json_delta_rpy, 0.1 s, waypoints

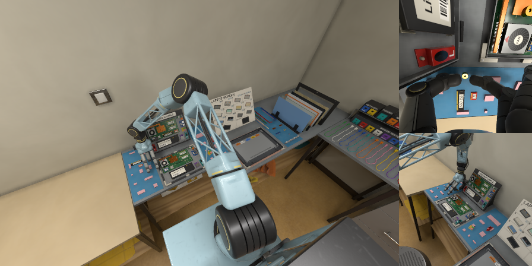R 737 217 19, -8 0 -100, -100 -4 8, 15, tips 0 -20 158, 30 124 157, 0 18 160, -30 124 157. Base. Camera 13 168 935, 62 -30 -72, -44 -90 0

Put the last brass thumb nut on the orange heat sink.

{"arm": {"position": {"x": -0.4, "y": 0.0, "z": -6.8}, "rotation": {"roll": -0.2, "pitch": 0.2, "yaw": -0.4}, "thumb": {"thumb_x": 0.0, "thumb_y": 0.1, "thumb_z": 0.0}, "index": {"index_x": 0.0, "index_y": 0.1, "index_z": -0.1}, "middle": {"middle_x": 0.0, "middle_y": -0.4, "middle_z": -0.1}, "ring": {"ring_x": 0.0, "ring_y": 0.1, "ring_z": -0.1}}}
